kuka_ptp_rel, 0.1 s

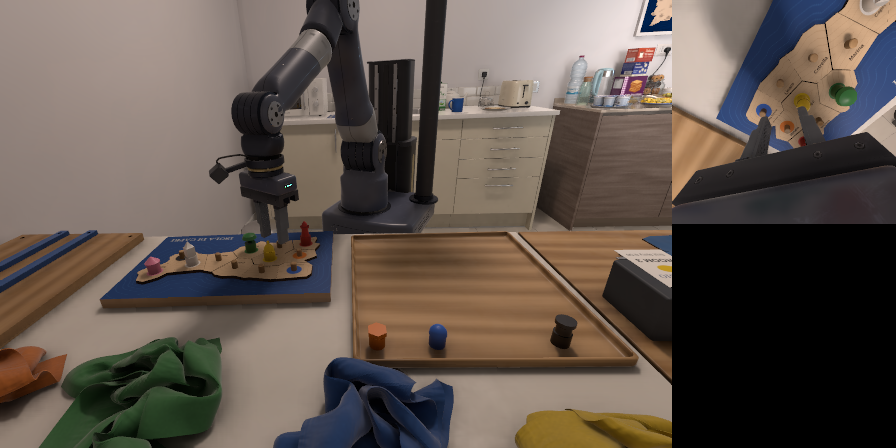R joints 0 29 90 0 61 11, 491 -1 898, 0 0 -100, -19 -98 0, 41. Torso joints 421. Base. Camera 944 394 1170, -80 -45 -40, -47 88 -4

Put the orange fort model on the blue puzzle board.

PTP_REL {A1 -2.67, A2 1.31, A3 -2.23, A4 -0.07, A5 0.95, A6 -0.26}
